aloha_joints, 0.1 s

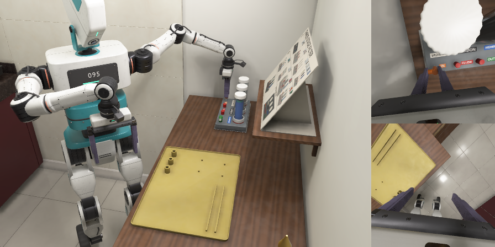R joints 95 7 -75 70 -91 107 -117, 508 -15 252, 0 0 -100, 0 -100 0, 128. L joints 76 131 -106 71 109 -68 -13, -38 753 72, 0 1 -100, 80 -60 -1, 30. Torso joints 391. Base. Camera 1507 -177 985, -78 34 -53, 40 91 -1
[1.321, 2.289, -1.857, 1.231, 1.899, -1.185, -0.222, 0.24, 1.652, 0.130, -1.303, 1.217, -1.591, 1.859, -2.046, 1.00, 0.391, 0.000, 0.000, 0.000]

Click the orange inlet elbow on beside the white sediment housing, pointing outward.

[1.322, 2.286, -1.857, 1.225, 1.902, -1.192, -0.226, 0.14, 1.652, 0.129, -1.303, 1.217, -1.591, 1.859, -2.046, 1.00, 0.391, 0.000, 0.000, 0.000]
